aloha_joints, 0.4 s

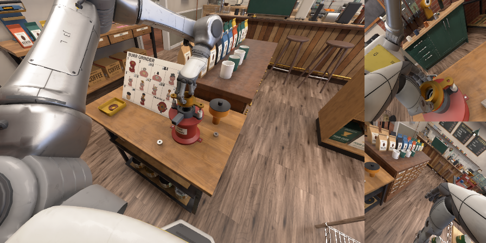R joints 16 106 31 109 -75 94 -150, 406 -389 444, 0 0 -100, 100 0 0, 104, tips 9 -10 133, 25 112 135, 7 113 135, -11 113 131. L joints 113 53 -118 81 -39 102 25, 542 205 239, 0 -1 -100, 99 -15 0, 47, tips 13 -18 134, 26 -81 136, 6 -81 136, -12 -47 60. Torso joints 646. Base. Head 25 45. Camera 129 33 546, 64 30 -71, 42 -91 0
[1.967, 0.923, -2.061, 1.409, -0.682, 1.784, 0.432, 0.46, 0.013, -0.018, 0.134, 0.026, -0.081, 0.136, 0.006, -0.081, 0.136, -0.012, -0.047, 0.060, 0.280, 1.856, 0.539, 1.894, -1.309, 1.638, -2.614, 1.00, 0.009, -0.010, 0.133, 0.025, 0.112, 0.135, 0.007, 0.113, 0.135, -0.011, 0.113, 0.131, 0.646, 0.000, 0.000, 0.000, 0.433, 0.791]

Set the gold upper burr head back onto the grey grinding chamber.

[1.952, 0.917, -2.060, 1.417, -0.692, 1.767, 0.431, 0.31, 0.014, -0.055, 0.123, 0.024, -0.062, 0.131, 0.006, -0.063, 0.130, -0.011, -0.046, 0.060, 0.281, 1.853, 0.540, 1.895, -1.310, 1.641, -2.613, 1.00, 0.009, -0.010, 0.133, 0.025, 0.112, 0.135, 0.007, 0.113, 0.135, -0.011, 0.113, 0.131, 0.646, 0.000, 0.000, 0.000, 0.433, 0.791]
